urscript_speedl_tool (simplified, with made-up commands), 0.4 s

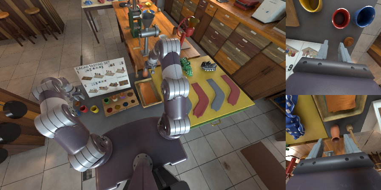R 57 653 641, -10 94 33, -96 0 -29, 66. L -542 739 380, 0 100 0, -96 0 -28, 35. Base. Camera 844, 0 87 49, 100 0 0

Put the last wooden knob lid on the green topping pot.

right: speedl(in_tool([0.000, 0.001, 0.000, 0.00, 0.00, 0.00]), a=5)
right: rq_move(77)
left: speedl(in_tool([-0.025, 0.142, 0.052, 0.00, 0.00, 0.00]), a=5)
left: rq_move(160)
set_base([0.000, 0.000, 0.000])
